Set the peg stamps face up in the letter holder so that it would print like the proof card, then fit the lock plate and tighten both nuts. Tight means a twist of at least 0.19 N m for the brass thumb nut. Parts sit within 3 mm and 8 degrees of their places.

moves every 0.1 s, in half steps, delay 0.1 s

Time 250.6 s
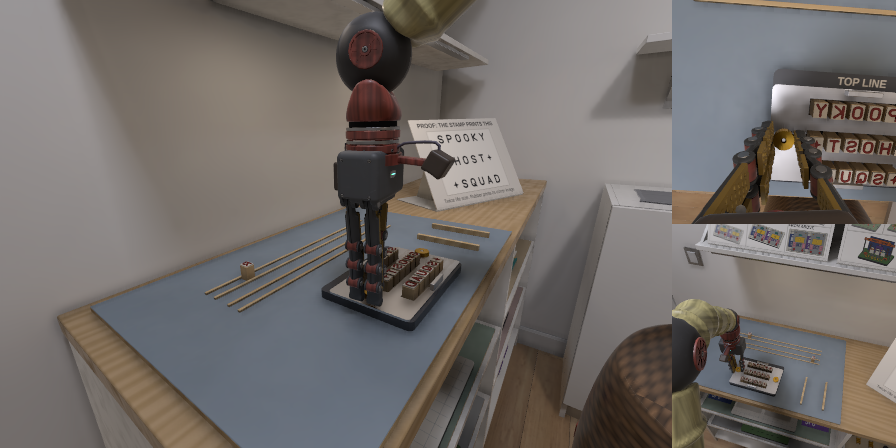C517 R510549346500600500568500573023e592421318

R502496496500620500500
R502496496500620500500
R502496496500618502500
R502496496500618502500
R502496496500620502500
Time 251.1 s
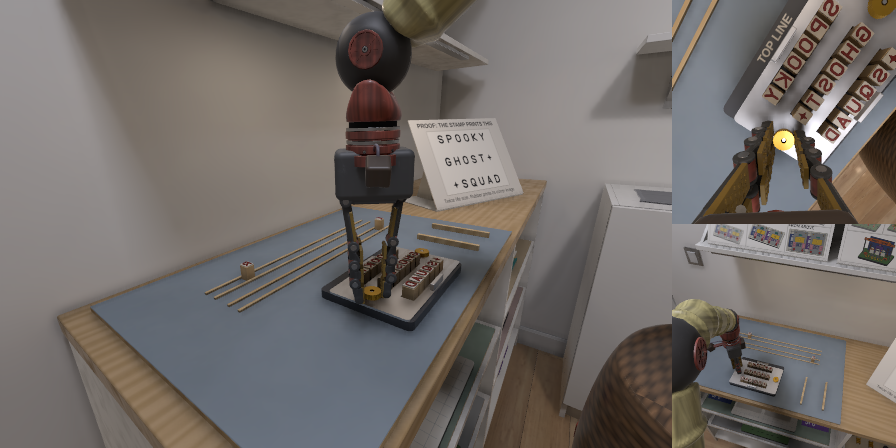C517 R510549346500600501595500468023e592421318

R500496496500618502510
R500496496500604502504
R500496496498578502500
R500496498498520502500
R502496498500458500500
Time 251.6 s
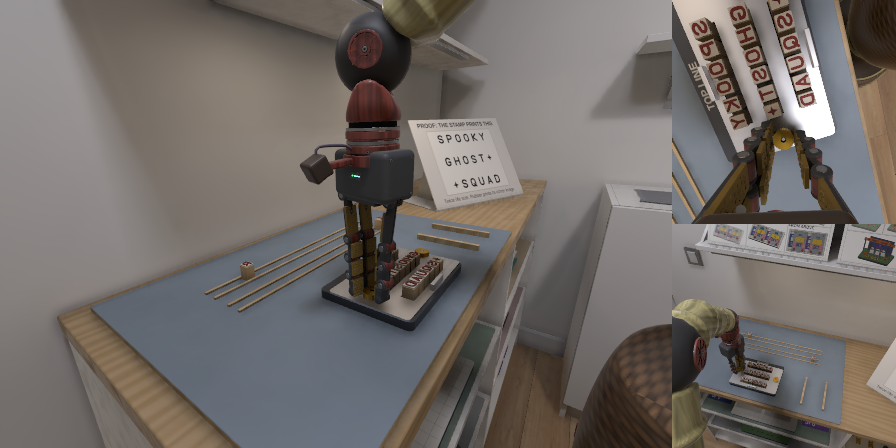C517 R509549346500600500559500419027e592421318

R504496500500412500500
R504496500498390500500
R502496502498382500500
R502498500500382500500
R502498500500382500500
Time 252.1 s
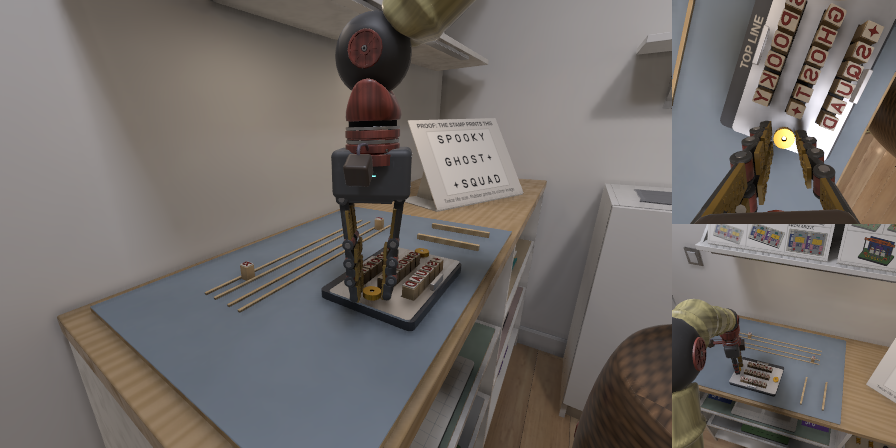C517 R509549346500600500600500506028e592421318

R504498498500380500500
R502496500500380500500
R502496500500380500500
R502496500500382500500
R502496500500382500500
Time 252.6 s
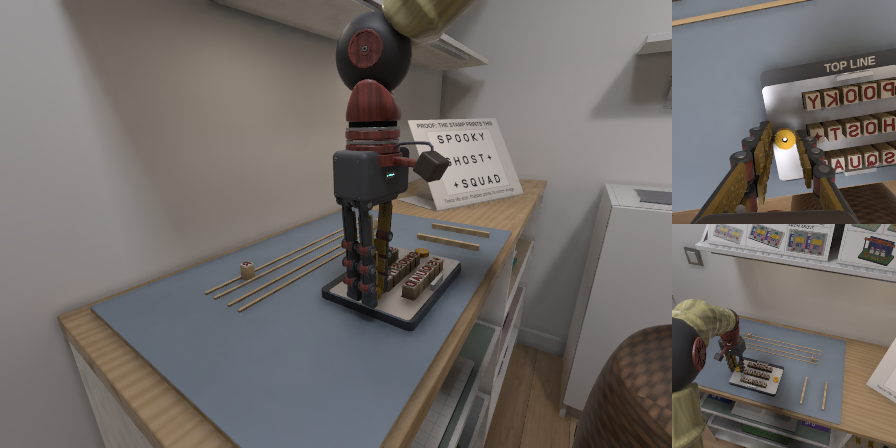C517 R509549346500600500546500589028e592421318

R502496500500382500500
R502496500500380500500
R504498500500380500500
R504498500500380500500
R502496498500382500500
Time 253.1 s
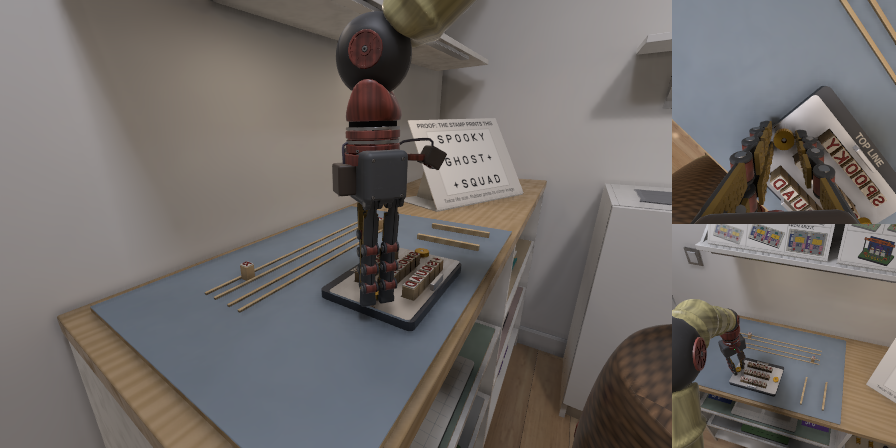C517 R510549346500600500446500584028e592421318

R502496498500384500487
R502496498502396500500
R502498500502416500500
R502496500500450500500
hold
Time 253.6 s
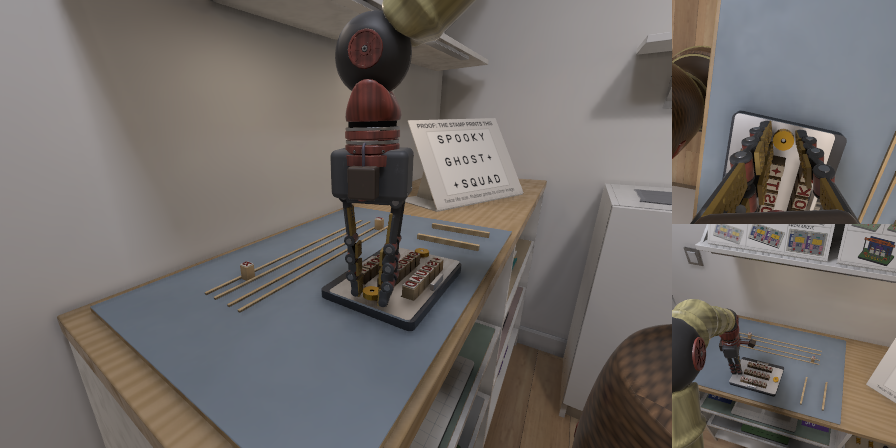C517 R509549346500600500404500530024e592421318

hold
hold
R502496500
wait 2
R502496500500530500500
R502496500500564500500
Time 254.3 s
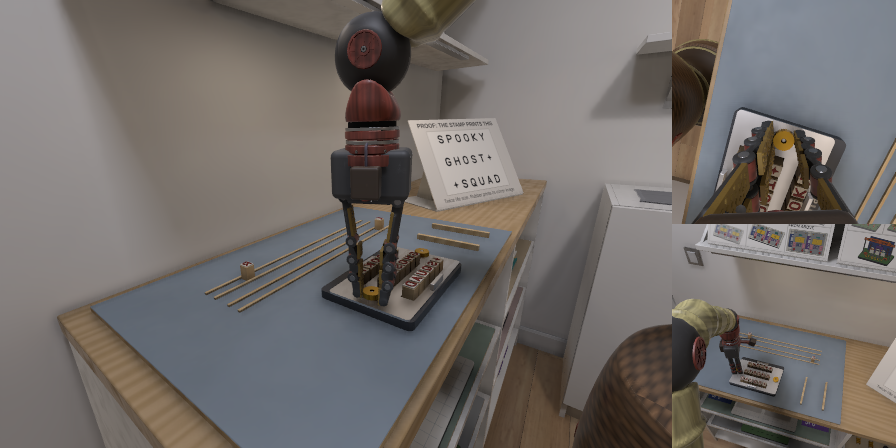C517 R509549346500600500405500531024e592421318

R502496500502594502500
R502496500502608502500
R504496500500616500500
R504496500500618500500
R504496500500620502500
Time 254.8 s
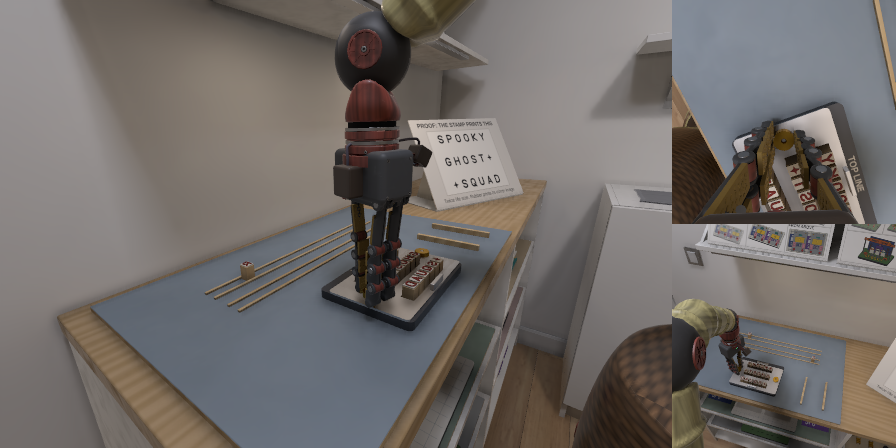C517 R509549346500600500462500593023e592421318

R504496498500620502500
R504496498500620502500
R504496498500618500500
R504496498500618500500
R504496496500620500500
